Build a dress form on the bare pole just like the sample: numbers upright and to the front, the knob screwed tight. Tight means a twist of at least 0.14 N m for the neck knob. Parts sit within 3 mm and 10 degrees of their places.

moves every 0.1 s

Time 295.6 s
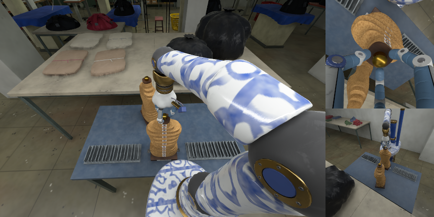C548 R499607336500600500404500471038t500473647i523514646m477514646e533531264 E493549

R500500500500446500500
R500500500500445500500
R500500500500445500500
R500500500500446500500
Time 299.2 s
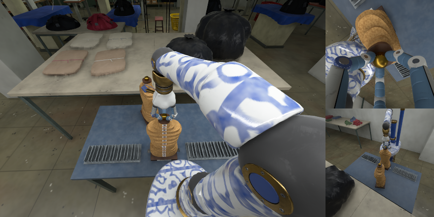C548 R498608336500600499592500540021t500483646i517509646m484509646e530531262 E493549

R501498502501550500500
R501498501501551500500
R501498501500551499500
R501498501500550499500
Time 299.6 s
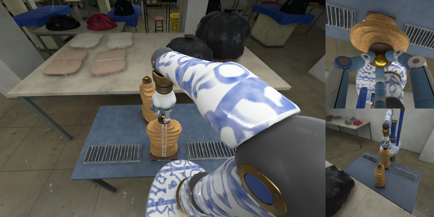C548 R498608336500600499594499465021t500483646i517510646m484509646e529531262 E493549

R501498501501546499500
R502498500501539500500
R502498500500523500500
hold
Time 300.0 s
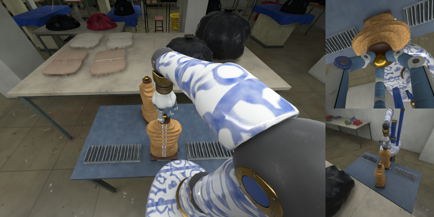C548 R499608336500600499568500426021t500483646i517509646m484509646e528531262 E493549

hold
R501498500500500500500
hold
R502498500500499499500t500513494i484491491m515492492
R502498500500495499500t500504498i494497497m505497498
R502498499500488500500t500499500i501500500m499500500
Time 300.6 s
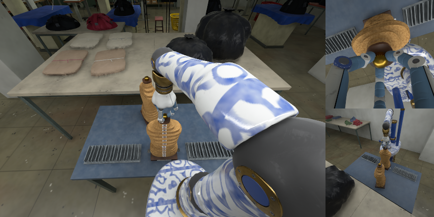C548 R499608336500600500569499428022t500482646i517510646m484509646e528531262 E493549

R502499499500471500500t500499500i501500500m499501500
R501499500500454500500t500499500i502501500
R501499500500446500500t500499499i502501499m499502499
R501499500500445500500t500494499i505503500m496503500
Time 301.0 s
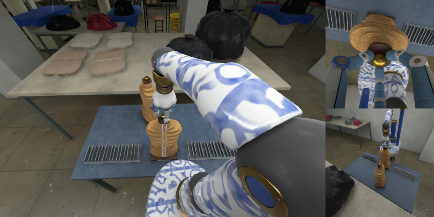C548 R499608336500600500598500480027t500479647i519511646m482510646e529531262 E493549

R500500500500445500500t500493499m494504500
R500500500500445500500t500494500m496503501
R500500500500446500500t500498500m498501500
R501500500500446500500
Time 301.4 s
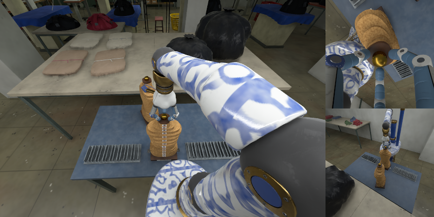C548 R499608336500600500581500559038t500472646i523513646m477514646e530531262 E493549

R500500500500445500500
R500500500500445500500
R500500500499446500500
R500500500499446500500
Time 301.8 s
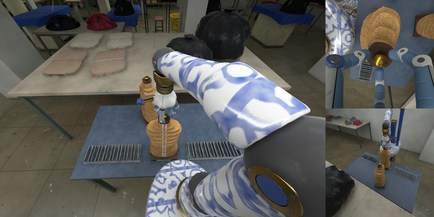C548 R499608336500600500511500599038t500472646i523513646m477513646e531531262 E493549

R500499501500446500500
R500499500500445500500
R500500500500445500500
R500500500500446500500
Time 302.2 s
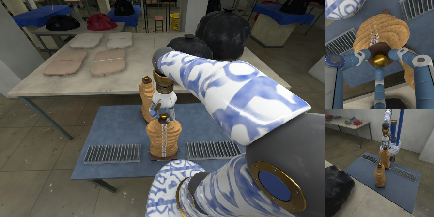C548 R499608336499600500434500575038t500472646i523513646m477513646e532531263 E493549

R500500500500446500500
R500500500500445500500
R500499500500445500500
R501499500500446500500
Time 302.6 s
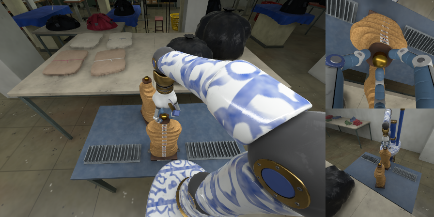C548 R499608336500600499400500501038t500472646i523513646m477513646e533531264 E493549

R500500500500446500500
R500500500500446500500
R500500500500445500500
R500500500500445500500
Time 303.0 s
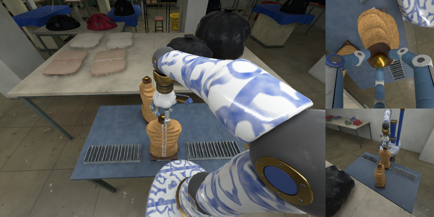C548 R499608336500600499432499427038t500472646i523513646m477513646e534531264 E493549

R500500500500446500500
R500499500500448500500t500502500i498499500m502499500
R501499500500461500500t500504500i497498500m503498500
R500500500500475500500i497498500m503498500
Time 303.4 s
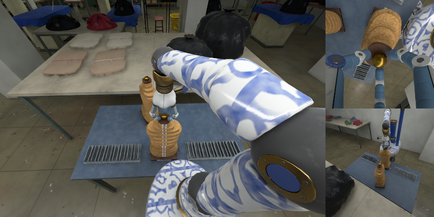C548 R499607336500600499498499400035t500474646i522513646m478513646e534531265 E493549

R500500500500488500500t500504500i496498500m504498500
R500500500500496500500t500504500
Rt500504500i496498500m504498500
Rt500504500i496498500m504498500
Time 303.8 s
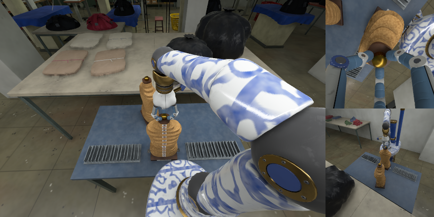C548 R499608336501600499509499400027t500479646i518510646m481511646e534531265 E493549

R500500500500503500500t500499500m499500500
R501500500500517500500t500502499i497498498m504498498
R501500500500533500500t500509496i489494494m512493494
R500500500501544500500t500515493i483491490m519489490
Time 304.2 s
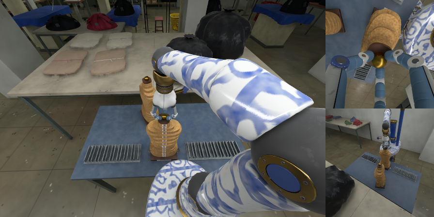C548 R499608336500600499483499401024t500480646i516508646m482511646e534531265 E493549

R499499500501549500500t500517492i480490488m521486487
R500498500500552500500t500515493i480491489
R500498500500553500500i480492489m518485488
R500498500500553499500
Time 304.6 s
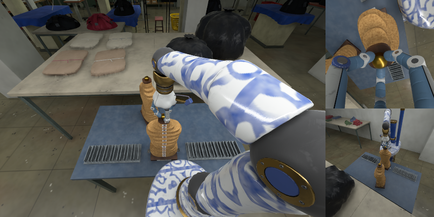C548 R499608336500600499419500441021t500482645i516507645m484511646e534531264 E493549

R500498500500552499500m518484488
R500498501501552500500
R500498501501552500500i479493489
R500498501500553500500
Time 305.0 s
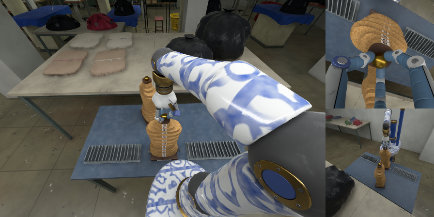C548 R499608336501600500401501516021t500482646i516508645m484511646e533531264 E493549

R501498501500553500500
R501498501500552500500
R501498501500552500500
R501498501501553499500i479493489m518483488
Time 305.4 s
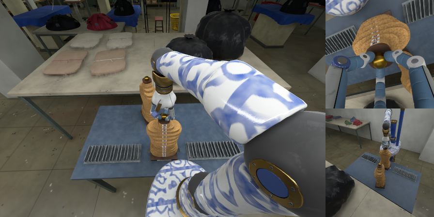C548 R499608336501600499443501582021t500482646i516508645m484511646e532531264 E493549

R502498501501553499500
R502498500501552500500
R502498500500552500500
R502498500500553500500
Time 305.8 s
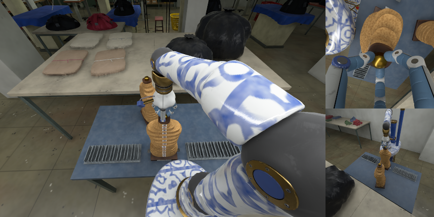C548 R499608336501600499519501598021t500482646i516508645m484510646e531531263 E493549

R502498500501553499500
R502498499501553499500i479495489m517483487
R502498499500552500500
R501498499500546500500
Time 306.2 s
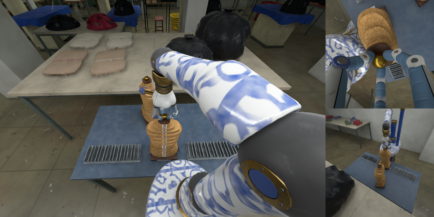C548 R499608336501600498583500555021t500482646i517505645m486512646e530531263 E493549

R501498499501539500500i476499489m514480488
R501497499501531499500t500515492i476502489m513479488
R501497499500524499500i476504490m512476488
R500500500500497500500i475507490m511474487
